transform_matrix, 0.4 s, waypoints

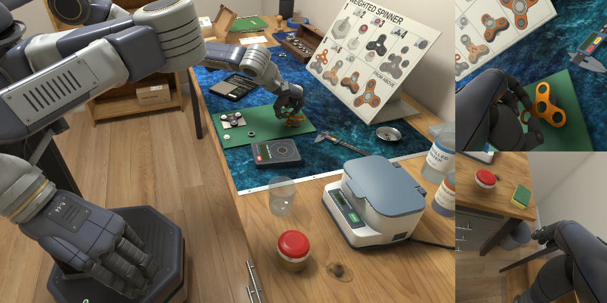R 267 -471 187, 0 0 -100, 94 -34 0, 96, tips 15 -12 123, 21 106 124, 4 106 125, -13 107 122, -28 104 102. L 659 71 29, 0 1 -100, -92 -40 0, 5, tips 18 -32 107, 18 -60 108, 7 -45 63, -10 -42 56, -22 -42 51. Base. Camera 429 -732 594, 3 76 -65, 100 -9 -5
right matrix: 0.342 0.940 -0.002 0.267 0.940 -0.342 0.004 -0.471 0.003 -0.004 -1.000 0.187; gripper: 0.096; thumb: 0.015 -0.012 0.123; index: 0.021 0.106 0.124; middle: 0.004 0.106 0.125; ring: -0.013 0.107 0.122; little: -0.028 0.104 0.102
left matrix: 0.400 -0.916 0.000 0.659 -0.916 -0.400 0.006 0.071 -0.006 -0.002 -1.000 0.029; gripper: 0.005; thumb: 0.018 -0.032 0.107; index: 0.018 -0.060 0.108; middle: 0.007 -0.045 0.063; ring: -0.010 -0.042 0.056; little: -0.022 -0.042 0.051
base: 0.000 0.000 0.000

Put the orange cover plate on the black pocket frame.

right matrix: 0.342 0.940 -0.002 0.267 0.940 -0.342 0.003 -0.471 0.002 -0.003 -1.000 0.187
left matrix: -0.030 -1.000 -0.004 0.617 -1.000 0.030 -0.002 0.082 0.002 0.004 -1.000 0.036; gripper: 0.000; thumb: 0.018 -0.036 0.104; index: 0.019 -0.054 0.105; ring: -0.010 -0.043 0.056; little: -0.021 -0.041 0.051
